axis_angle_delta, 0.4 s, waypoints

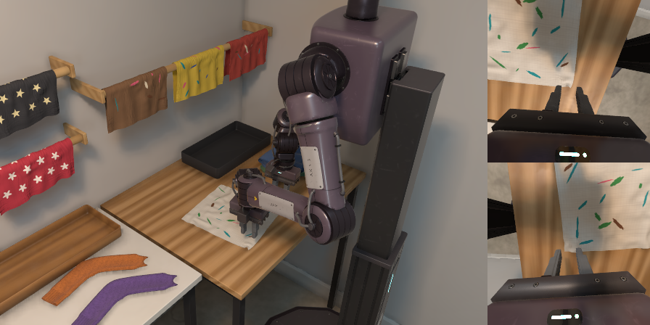R 264 -87 865, 0 9 -100, 100 4 0, 28. L 255 125 866, 1 -9 -100, -100 -4 -1, 29. Base. Camera -287 1061 1822, 44 -72 -54, -84 -53 3

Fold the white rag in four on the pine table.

right position: 0.0 -0.1 3.9; rotation: -0.86 -0.47 -0.18 0.1
left position: 0.0 0.0 3.9; rotation: 0.52 0.86 0.00 0.7
base: 0.0 0.0 0.0
